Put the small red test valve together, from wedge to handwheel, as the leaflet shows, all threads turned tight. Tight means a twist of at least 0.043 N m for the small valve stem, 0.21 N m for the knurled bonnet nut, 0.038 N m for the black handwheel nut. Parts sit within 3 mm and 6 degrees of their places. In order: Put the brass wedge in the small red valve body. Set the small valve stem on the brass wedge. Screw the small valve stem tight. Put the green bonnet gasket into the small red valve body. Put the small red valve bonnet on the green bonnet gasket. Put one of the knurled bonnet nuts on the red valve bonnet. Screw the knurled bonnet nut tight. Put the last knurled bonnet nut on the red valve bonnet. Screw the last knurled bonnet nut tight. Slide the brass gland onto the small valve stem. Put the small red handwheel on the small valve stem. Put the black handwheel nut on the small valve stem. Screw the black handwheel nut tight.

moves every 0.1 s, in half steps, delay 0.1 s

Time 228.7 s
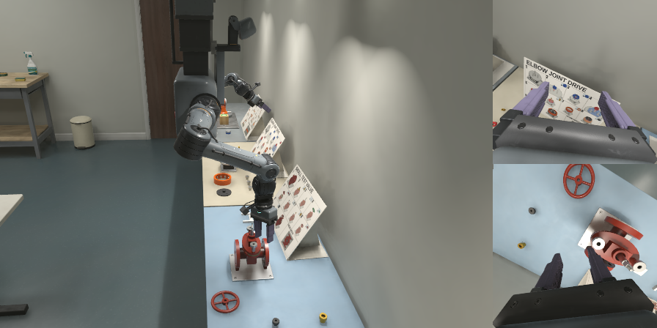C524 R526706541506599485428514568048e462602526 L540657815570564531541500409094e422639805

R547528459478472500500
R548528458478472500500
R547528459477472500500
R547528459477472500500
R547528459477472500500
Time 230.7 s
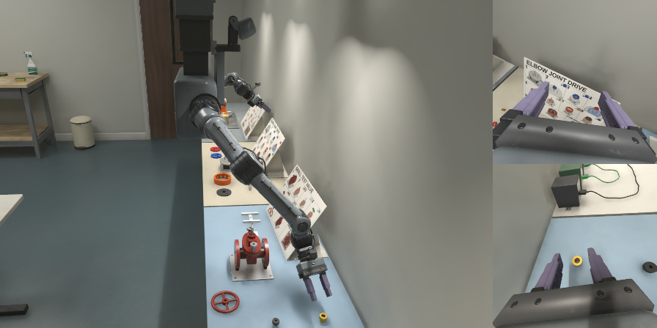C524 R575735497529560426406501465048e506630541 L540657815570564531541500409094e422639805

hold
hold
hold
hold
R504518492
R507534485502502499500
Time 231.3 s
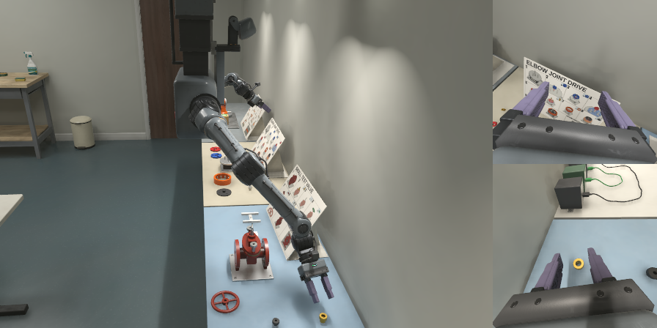C524 R576735496530559425407500463048e507632542 L539657815570564531541500409094e422639805

R505540485
R504538488
R501538491
R502536495
R502528499
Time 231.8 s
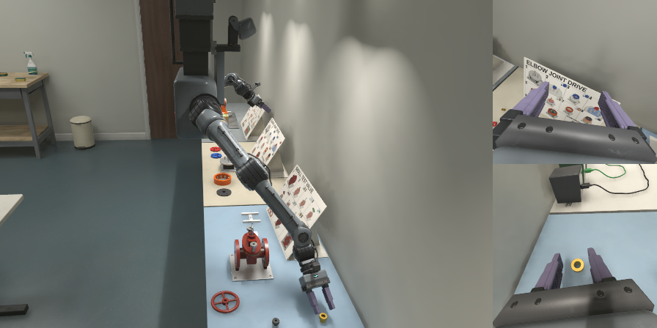C524 R577746492529560425407500464048e511641549 L539657815570564531541500409094e422639805

R500520500
R501512497
R499508498
hold
hold
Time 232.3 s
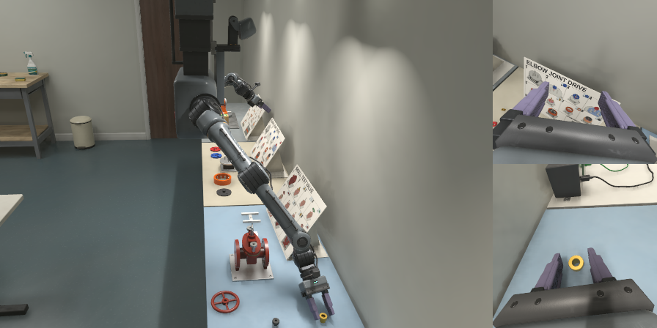C524 R578751492529560425407500464048e512646554 L540657815570564531541500409094e422639805

R502500499499500498460
R502500499499500498460
R500500500500500500460
hold
R499498498500500500460
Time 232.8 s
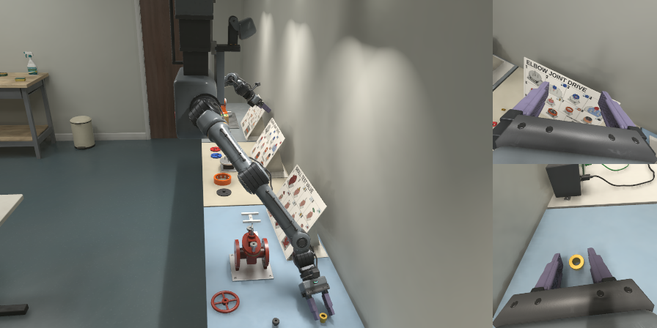C524 R578751492530559425407501464047e512647554 L539657815570564531541500409094e422639805

R500500500500500500468
R500500500
hold
hold
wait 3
R500484500
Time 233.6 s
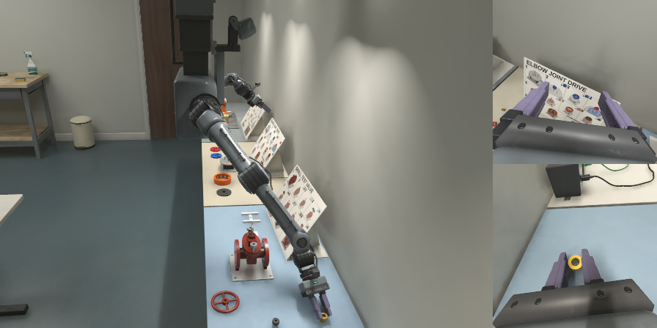C524 R578751492530559425407501464027e512647554 L539657815570564531541500409094e422639805

R500466500
R501452497
R499444498
R500446500
R500452500
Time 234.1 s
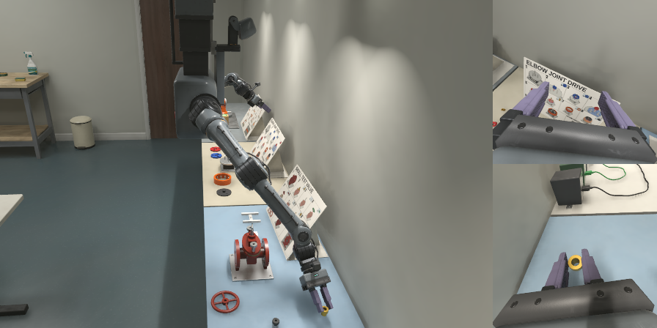C524 R578741492530559425407501464027e510637546 L540657815570564531541500409094e422639805

R500466500
R502480499
R500492500
R500498500
hold
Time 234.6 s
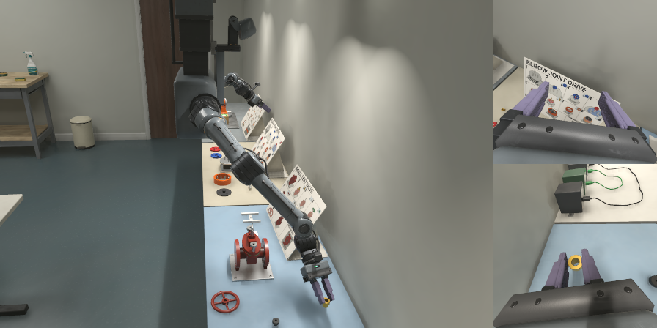C524 R578733492530559425407501464027e507631542 L539657815570564531541500409094e422639805

hold
B499501499
B493504489
B482509472
B472515455
B466519446
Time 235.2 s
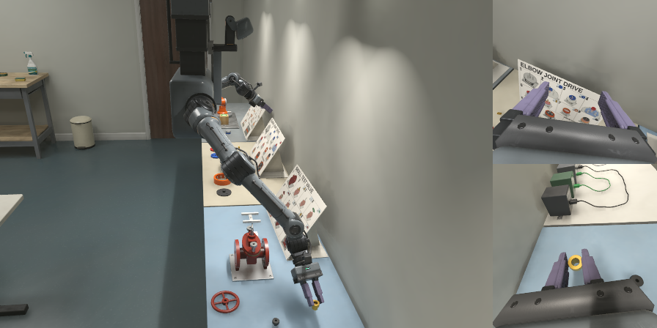C524 R562733487525559423405501470027e498631541 L543657812572564527536500407094e424639807

B466520445
B471517453
B480511468
B492504487
hold
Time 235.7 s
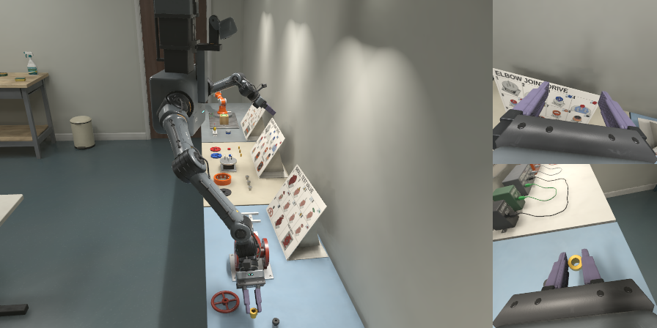C524 R513734479512559420401501485027e456631543 L549658803575564515519500402094e433639818

hold
hold
hold
hold
hold
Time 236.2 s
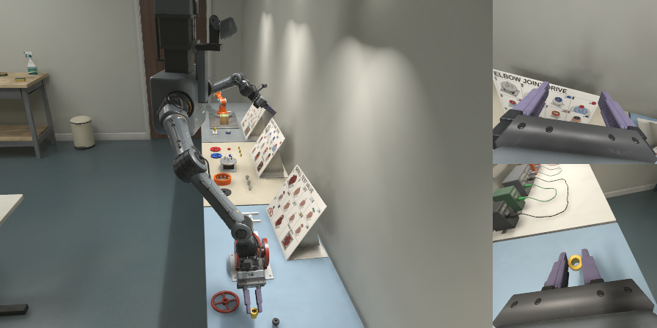C524 R514733479512559420401501485027e457631543 L549657803575564515520500402094e433639818

hold
R500474500502496499500
R503446501503490501500
R501422497503486503500
R501410504505482502500
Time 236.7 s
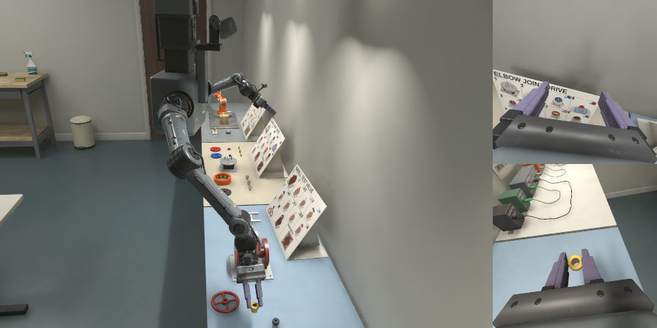C524 R515725479516560422402500480027e452626541 L549657803575564515520500402094e433639818

R502406523504478500500
R503414542504476500500
R504434567504476500500
R503454587503476501500
R500472598502478499500
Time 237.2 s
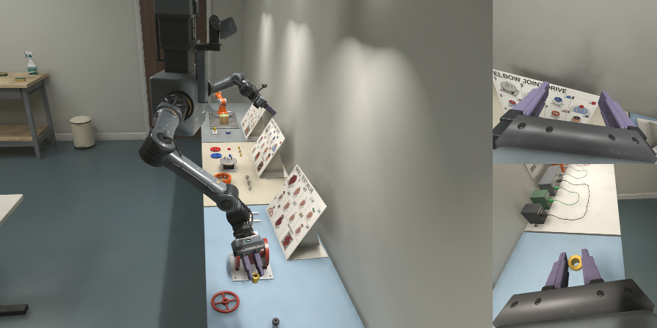C524 R515703491531564430408500460027e431612535 L549658803575564515520500402094e433639818

R500484603502480499500
R501488604500480500500
R501488604499480498500
R501490604499480498500
R500488603499480498500
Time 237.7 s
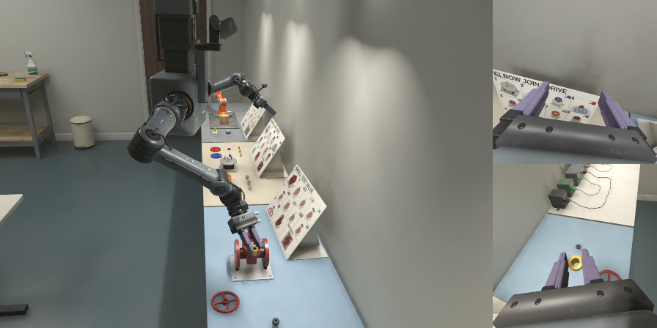C524 R515698520545564437418501443027e422609535 L549657803575564515520500402094e433639818

R500488603497480499500
R500488603497480497500
R501488604497480497500
R502488602497480497500
R502490578497486497500
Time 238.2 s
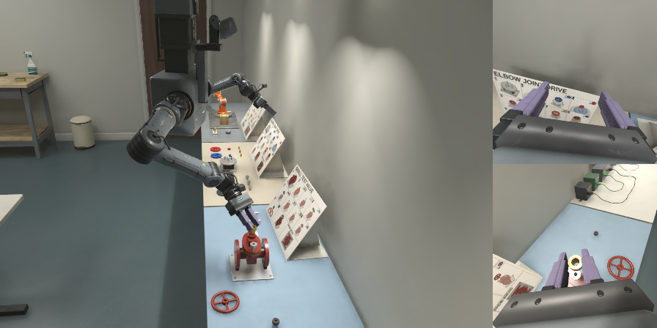C524 R515695549557561445431501428027e422610536 L549657803575564515520500402094e433639818

R501492555499490496500
R502492546499490496500
R503496535e546528502
R502510516497498499500e544522505
R503512503497498499500
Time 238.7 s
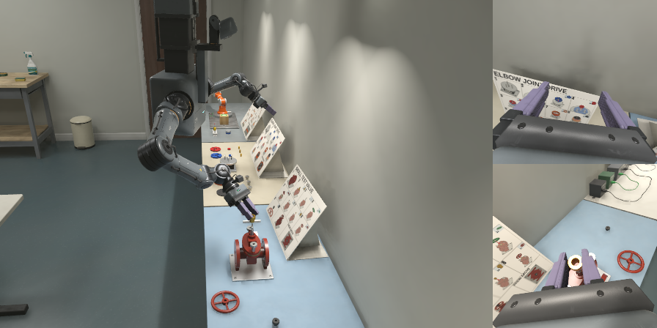C524 R515694563563560450437501422027e430617536 L549657803575564515520500402094e433639818

R499508498
hold
R502500499
hold
R500502500
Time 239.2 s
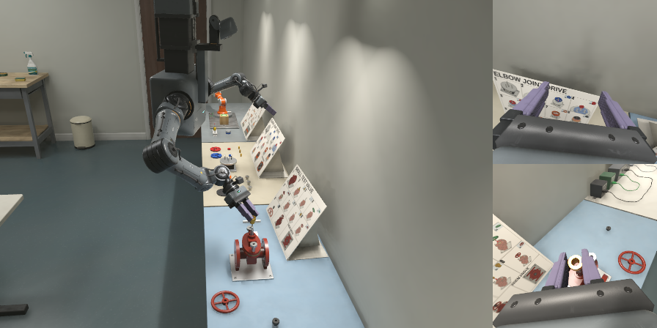C524 R515696563563559450438501422027e434619536 L549657803575564515520500402094e433639818

R502506499
R502512499
R502518499
R499520498
R500520500
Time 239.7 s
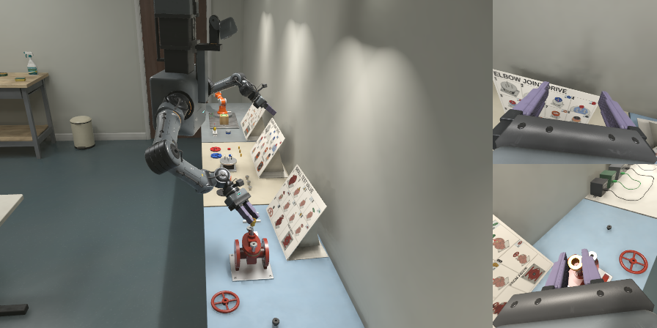C524 R516699563563559450438501422027e435620536 L549657803575564515520500402094e433639818

R500522500
R500522500
R500520500
R500522500
R500524500
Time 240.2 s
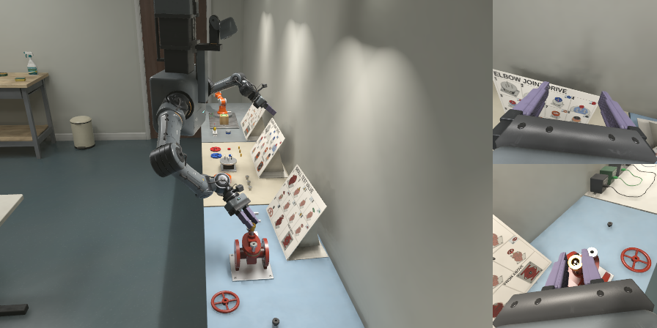C524 R516705563563559450437501422027e439623537 L549657803575564515520500402094e433639818

R500524500
R500522500e504518505
R500522500
R500520500
R502516499
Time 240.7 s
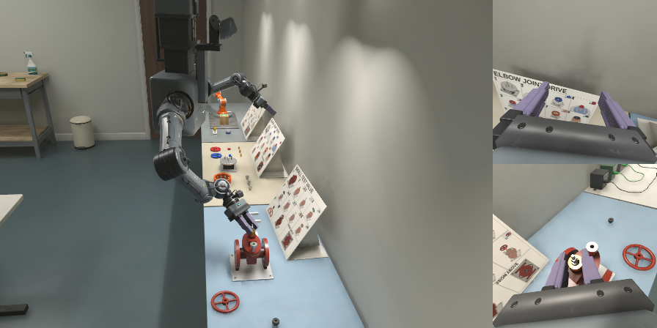C524 R515711563563559450437501422027e441627539 L549658803575564515520500402094e433639818

R500510500
hold
hold
R500502500500500500511
hold
hold
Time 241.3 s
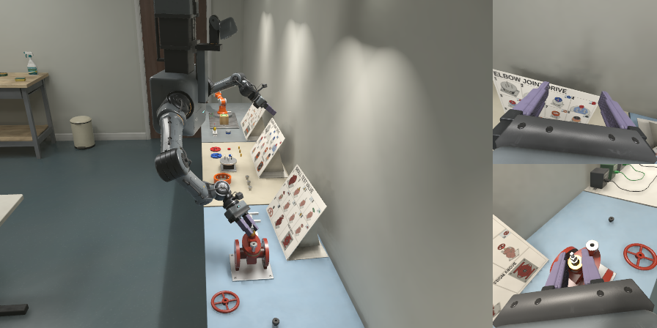C524 R516713563563559450437501422027e442628539 L549658803575564515520500402094e433639818

hold
hold
hold
R497492503
R487472511
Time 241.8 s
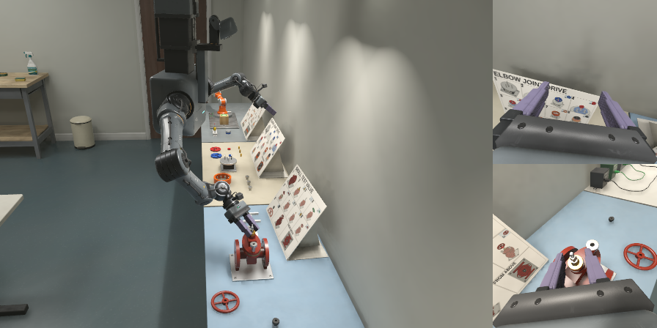C524 R516713563563559450437501422038e442628539 L549657803575564515520500402094e433639818

R474454512e484498497
R461444504e463494493
R458448486501498502500e437466487
R467470459
R473486440500496500500
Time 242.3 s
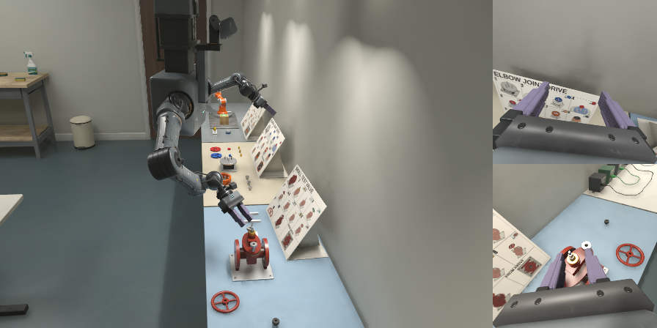C524 R508701564563560451438501422038e434625537 L549657803575564515520500402094e433639818

R472494431501494502500
R466500421501494504500
R463504412503494503500
R461508408503494503500
R466522415503494503500
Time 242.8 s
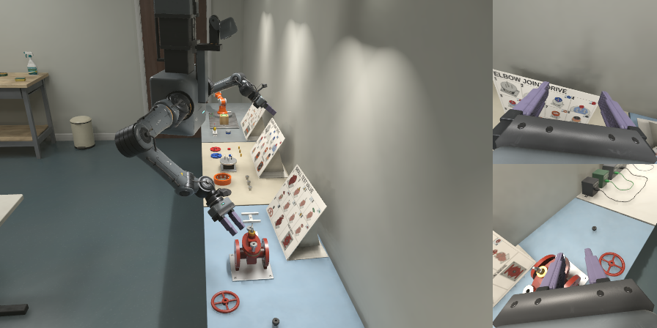C524 R500700543564561454442500419038e411604537 L549657803575564515520500402094e433639818

R469542422501494504500
R475560434501492504500
R480574448501492504500
R485584459501494502500
R485590465501494502500
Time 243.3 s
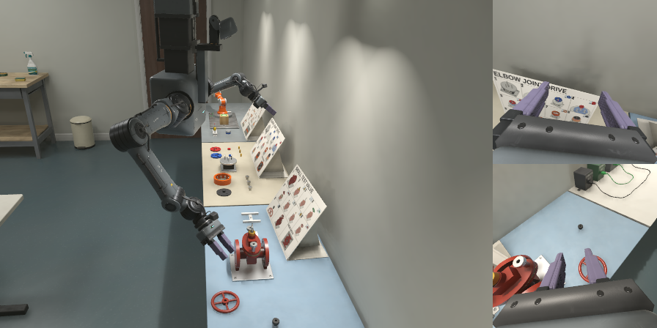C524 R492713523565564459447500415038e410602538 L549658803575564515520500402094e433639818

R487586471501496502500
R488576474501496502500
R492560479501496502500
R493538488
R497520493
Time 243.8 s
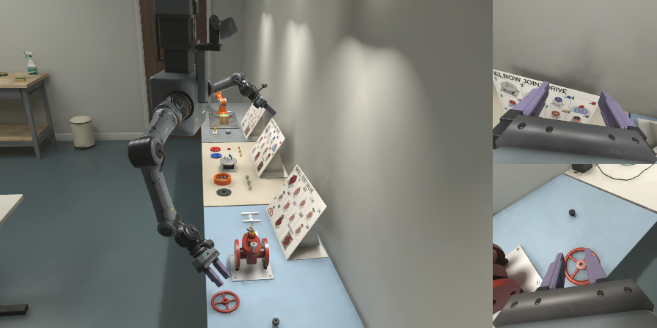C524 R488735515566565463452500413038e422617536 L549657803575564515520500402094e433639818

hold
hold
hold
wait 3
R502500499
hold
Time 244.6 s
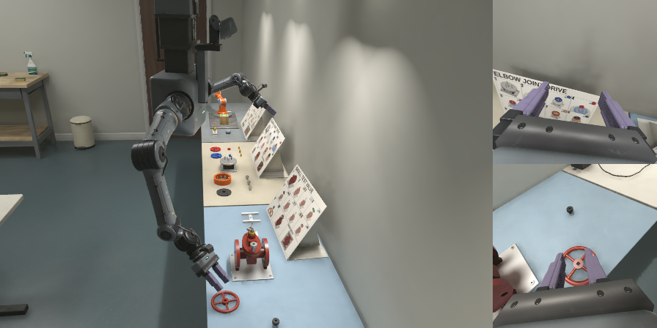C524 R488738514566565463451500413038e424619536 L549657803575564515520500402094e433639818

hold
hold
R505518496
R511536494e529528504
R513542495501498502500e536534506
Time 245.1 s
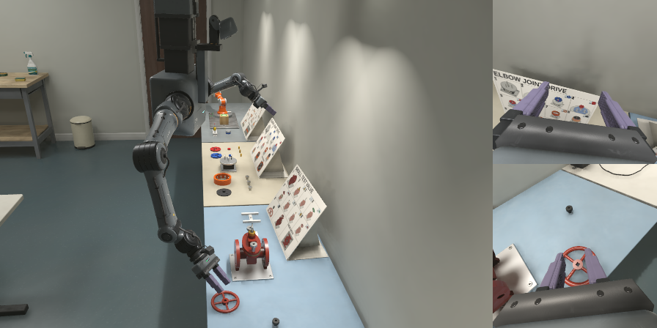C524 R489740513566565463451500413038e425620536 L549658803575564515520500402094e433639818

R511540496
R505540496500500500500
R501536497
R502528499
R502520499e500520506
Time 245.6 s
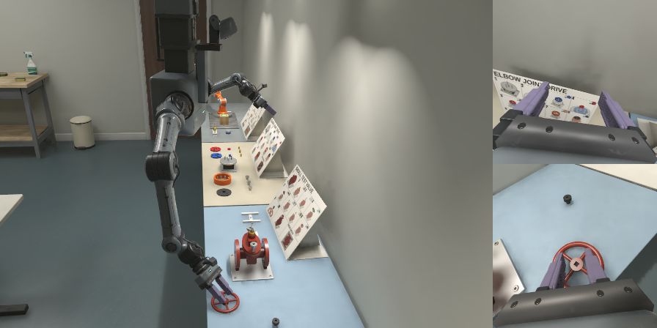C524 R491751512566566464452500412038e433630539 L549657803575564515520500402094e433639818

R501512497
R497508499
R502504499
hold
hold
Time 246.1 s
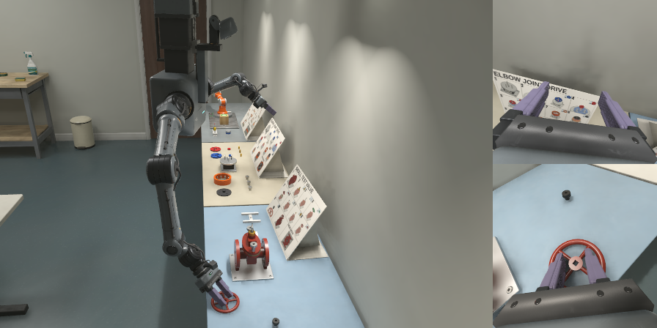C524 R491754512566566464452500412038e433634540 L549657803575564515520500402094e433639818

R500498500500500500462
hold
R500500500
hold
hold
hold
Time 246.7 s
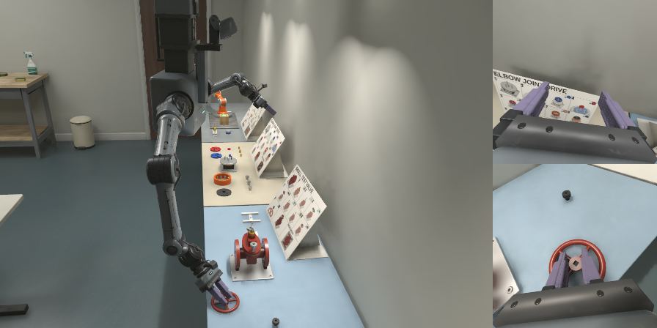C524 R491754512566566464452500412026e433634540 L549657803575564515520500402094e433639818

hold
hold
R500480500
R500456500
R502432499500502500500
R505418507
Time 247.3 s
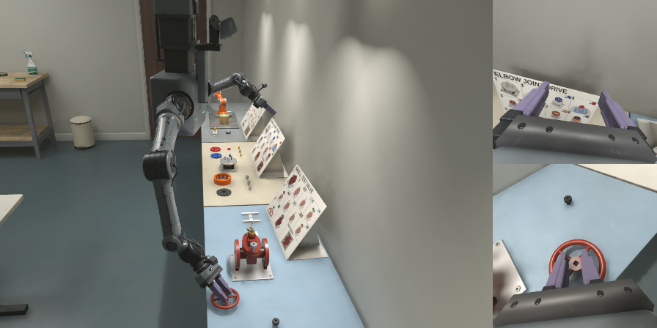C524 R491748513566566464452500412026e431629538 L549657803575564515520500402094e433639818

R508410516
R512406521502502499500
R513406523500504500500
R513406523499504498500
R513406523
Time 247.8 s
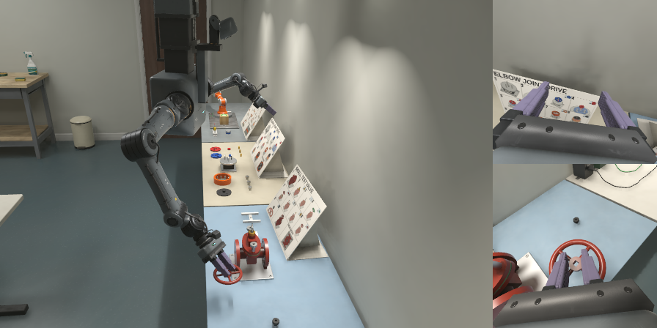C524 R494722518564566462449500414026e417609536 L549657803575564515520500402094e433639818

R514408527500502500500
R519412533500504500500e452458516
R523420545502504499500e459472515
R531438559502504499500
R536458572499504498500
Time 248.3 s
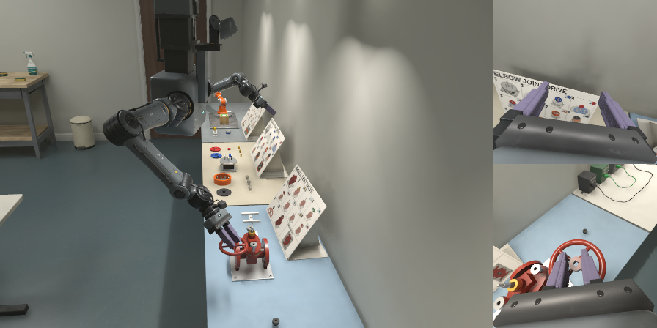C524 R499699528563567460446500416026e403596540 L549657803575564515520500402094e433639818

R542476583499504498500
R542492585500504500500
R543500586
R542502585500502500500
R537504576500504500500
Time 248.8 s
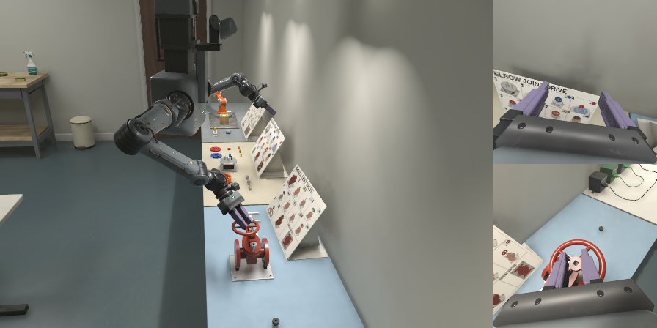C524 R510695551562566458444500417026e412603537 L549657803575564515520500402094e433639818

R533506565
R519512540
R508516516
R501510504
hold
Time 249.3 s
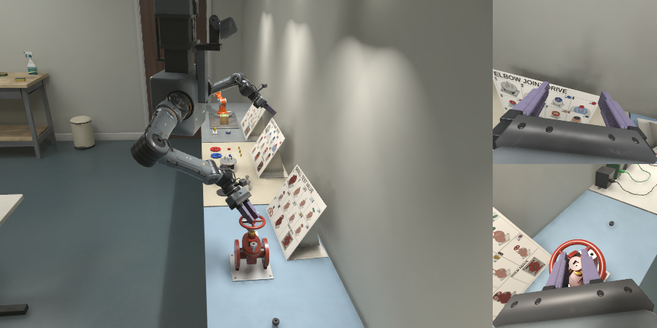C524 R516698563561566457442500418026e425613535 L549657803575564515520500402094e433639818

hold
R500502500499504498500
R500506500499506496500
R501510502
R502512499
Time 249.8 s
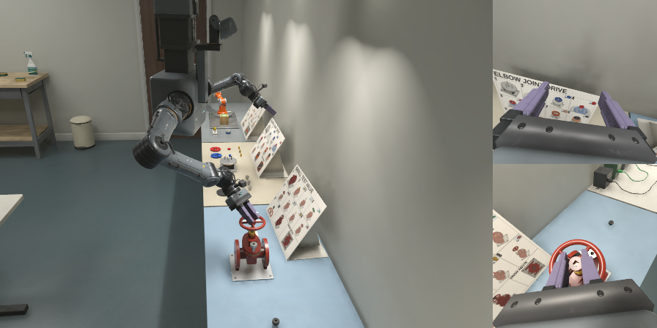C524 R516699563561565455440500420026e427614536 L549657803575564515520500402094e433639818

R501512497
R500510500
hold
R500500500
hold
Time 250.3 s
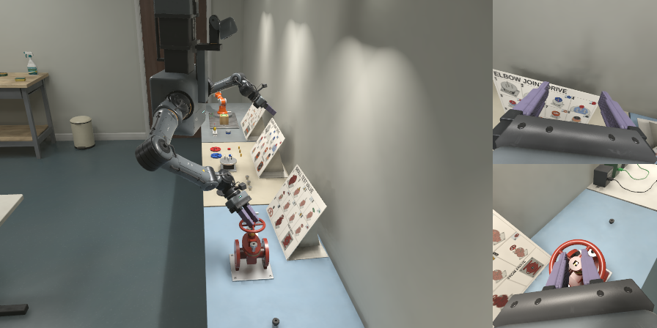C524 R516702563561565455440500420026e428617536 L549657803575564515520500402094e433639818

hold
R501504497
R501508497501500502500
R499510498
R500510500
R500510500
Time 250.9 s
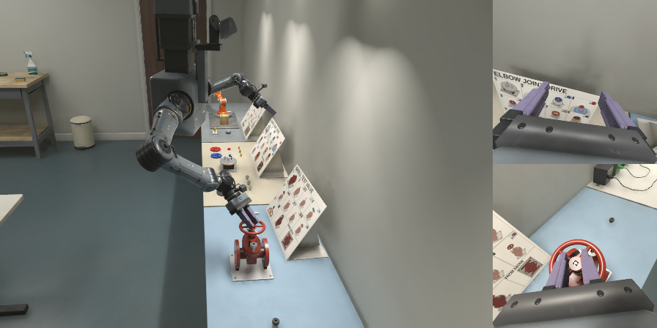C524 R516704563560566455440500420026e429617536 L549657803575564515520500402094e433639818

R500508500
hold
R500502500
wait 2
R500502500500500500510
R500502500500500500509
hold
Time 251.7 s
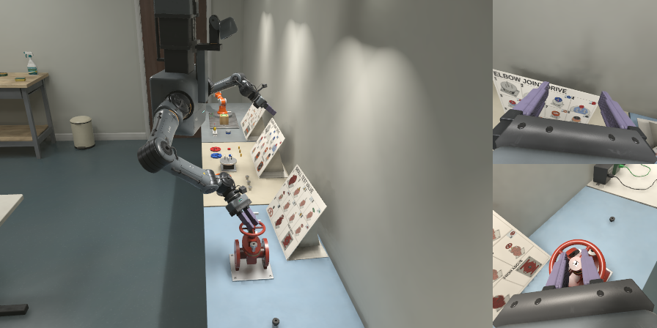C524 R516706563561566455440500420026e430618536 L549658803575564515520500402094e433639818

hold
hold
R500502500
R498492501
R493474505
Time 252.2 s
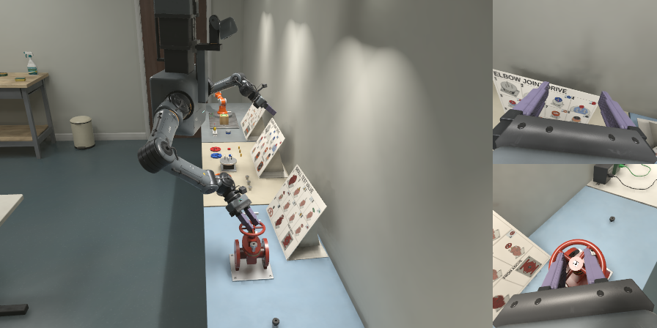C524 R516706563561566455440500420035e430618536 L549657803575564515520500402094e433639818

R486458509
R480446514
R482444515
R491454510
R495462504
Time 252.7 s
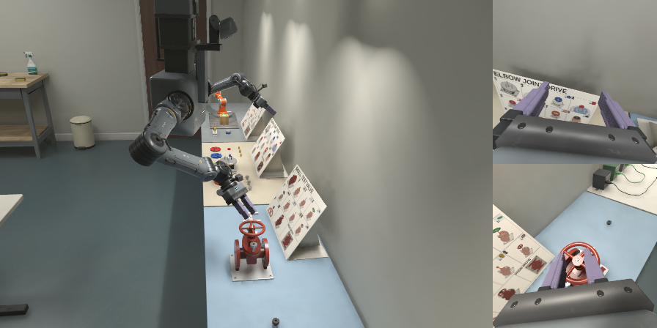C524 R512693566561566455440500420035e424612535 L549658803575564515520500402094e433639818

R498470501e504492499
R497478497e515500499
R499488496
hold
hold
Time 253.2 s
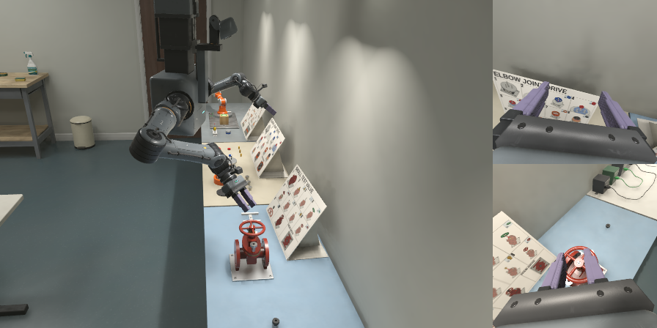C524 R512687566561566455440500420035e424609535 L549657803575564515520500402094e433639818

hold
hold
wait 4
B501499503
B505495515
R500500500 B511490532
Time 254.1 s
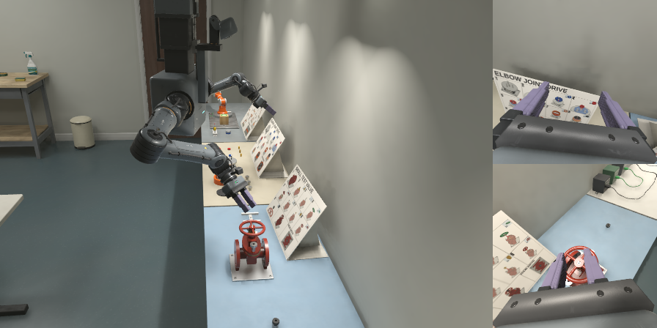C524 R513687566561566456441500419035e425610535 L548657804575564516520500402094e433639818

B517486548
B520483557
B521483558
B518485551
B514488539
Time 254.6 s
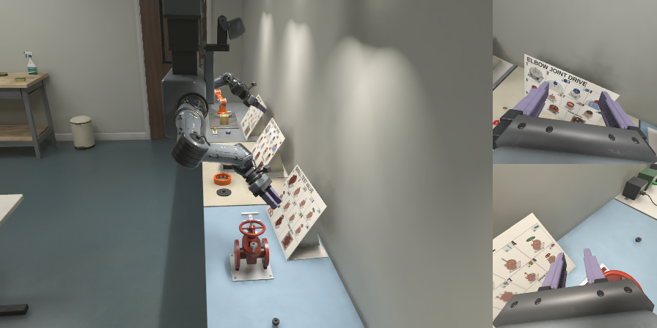C524 R543687575568566468458500409035e459610528 L532658815571564530539499408094e416639808

B507493522
hold
hold
hold
hold
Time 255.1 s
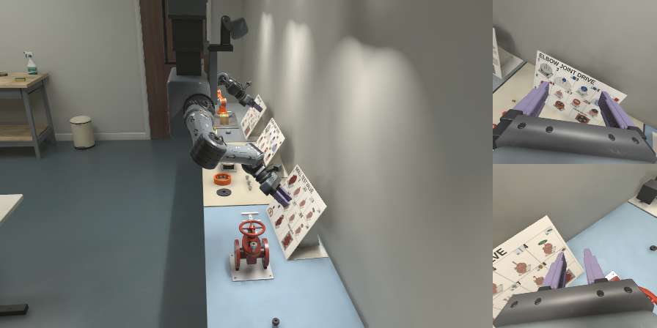C524 R550687579570566472463500407035e474610527 L526657818569564534544500410094e410639803

hold
hold
R497512480500498506511
R492526456500496513500
R488536434500492517500
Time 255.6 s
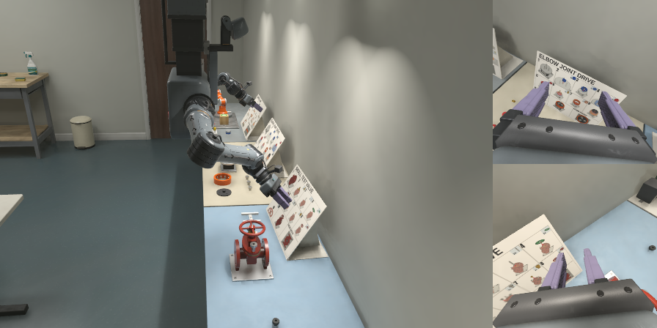C524 R550689576568568473464499407035e472609527 L527657818569564534544500410094e410639803

R488542423500490522500
R486546418501490525500
R485548416501490525500
R485548416500490523500
R485548416503490525500
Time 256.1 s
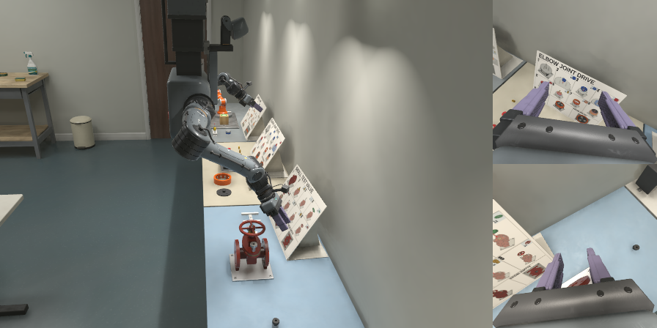C524 R546701554554581478473492404046e461601525 L527657818569564534544500410094e410639803

R485546416503488525500
R485546414502488523500
R483546415502488523500
R484546416503488525500
R486546418505488524500
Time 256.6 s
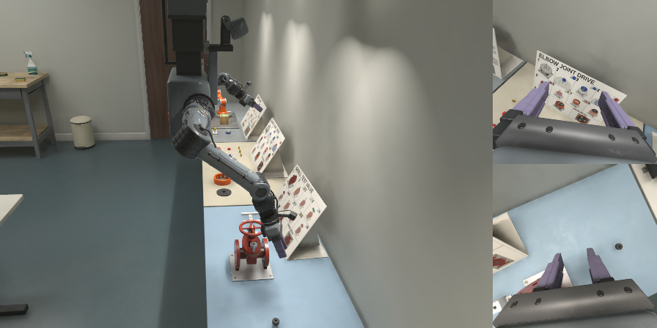C524 R542715530536592486487490401046e461601526 L527657818569564534544500410094e410639803

R486546418504488522500
R484546416504488522500
R484546416505488524500
R485544416505488524500
R485544416506488521500
